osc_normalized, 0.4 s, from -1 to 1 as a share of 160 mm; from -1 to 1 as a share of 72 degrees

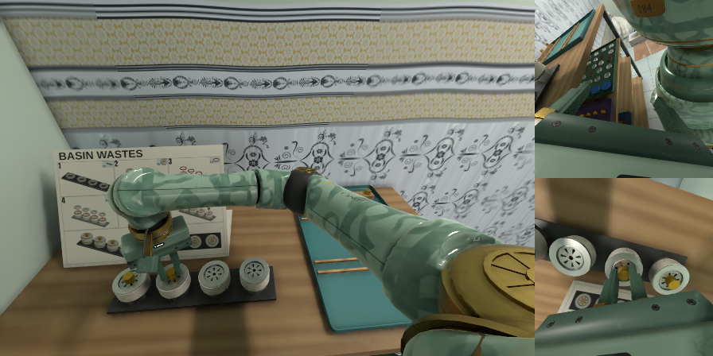R 521 -102 79, 0 0 -100, 19 98 0, 19. L 272 37 -18, -35 -82 -45, -53 57 -63, 110. Base. Head -43 33. Camera 169 -61 505, 61 -57 -54, -68 -73 0

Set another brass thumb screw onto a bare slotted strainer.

[-0.001, 0.001, -0.002, -0.002, -0.002, -0.714, 0.80, 0.000, 0.000, 0.000, 0.000, 0.000, 0.000, -1.00, 0.000, 0.000, 0.000, 0.000, 0.000]
